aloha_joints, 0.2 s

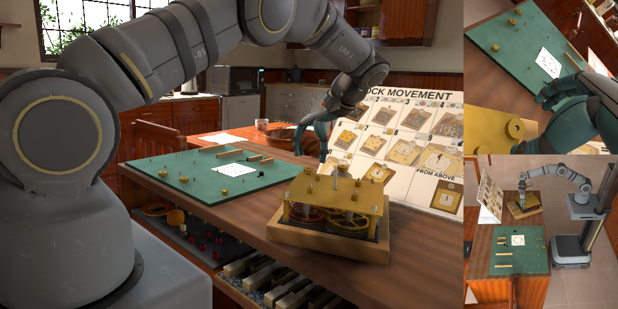R joints 9 54 11 56 30 70 -96, 592 76 131, 0 0 -100, 12 99 0, 54, tips 13 6 105, 20 73 106, 5 73 105. Torso joints 592. Base. Camera -28 -344 323, 65 71 -26, 74 -67 1
[0.157, 0.939, 0.194, 0.985, 0.519, 1.222, -1.678, 0.68, 0.013, 0.006, 0.105, 0.020, 0.073, 0.106, 0.005, 0.073, 0.105, 0.592, 0.000, 0.000, 0.000]

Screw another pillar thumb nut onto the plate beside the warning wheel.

[0.149, 1.012, 0.204, 0.868, 0.486, 1.325, -1.737, 0.52, 0.013, 0.011, 0.104, 0.020, 0.062, 0.106, 0.005, 0.062, 0.105, 0.592, 0.000, 0.000, 0.000]
